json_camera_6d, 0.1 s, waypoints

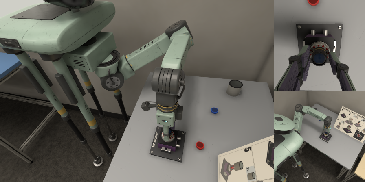R 114 148 599, 14 71 69, -31 69 -65, 39. Base. Camera 624, -14 -72 -68
{"arm": {"position": [0.114, 0.148, 0.599], "rotation": [0.939, 0.123, -0.320, -0.313, 0.690, -0.653], "gripper": 0.039}, "base": [0.000, 0.000, 0.000]}

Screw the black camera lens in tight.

{"arm": {"position": [0.114, 0.148, 0.599], "rotation": [0.902, -0.378, 0.210, 0.410, 0.591, -0.695], "gripper": 0.039}, "base": [0.000, 0.000, 0.000]}
